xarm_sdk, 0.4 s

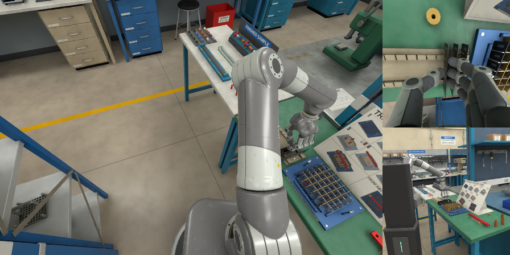R 506 -295 62, -14 -6 -99, -89 -43 16, 4, tips 0 -15 176, 30 13 178, 0 13 178, -30 13 178. Base. Camera 12 163 816, 58 5 -81, 9 -100 0
arm.set_servo_cartesian([506.1, -295.0, 61.6, 171.1, 0.4, -64.1])
arm.set_gripper_position(23)
arm.move_thumb(0.0, -14.9, 175.8)
arm.move_index(30.3, 12.7, 178.4)
arm.move_middle(0.0, 12.5, 177.8)
arm.move_ring(-30.3, 12.5, 177.6)
base.move(0.0, 0.0, 0.0)

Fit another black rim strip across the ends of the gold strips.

arm.set_servo_cartesian([508.5, -294.0, 51.9, 171.1, 0.3, -64.1])
arm.set_gripper_position(25)
arm.move_thumb(0.0, -14.6, 175.5)
arm.move_index(30.3, 12.6, 178.4)
arm.move_middle(0.0, 12.1, 177.7)
arm.move_ring(-30.3, 12.2, 177.6)
base.move(-0.2, 0.0, 0.0)
